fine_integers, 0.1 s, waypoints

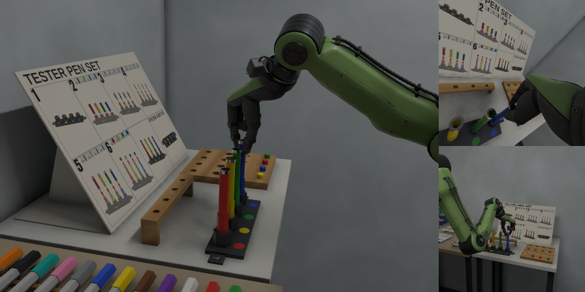R 460 -312 982, 3 -1 -100, 80 -61 3, 4, tips 16 34 125, 16 60 125, 6 44 72, -10 41 64. Camera 269 366 1208, 31 -90 -31, -94 -34 3
46046,-31231,98182,27972,13866,290,356,1598,3357,12468,1559,6016,12542,616,4409,7151,-979,4070,6420

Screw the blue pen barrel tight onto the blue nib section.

46018,-31219,98301,27979,13874,297,891,1055,3071,12465,2090,6289,12531,612,4398,7104,-976,4069,6341
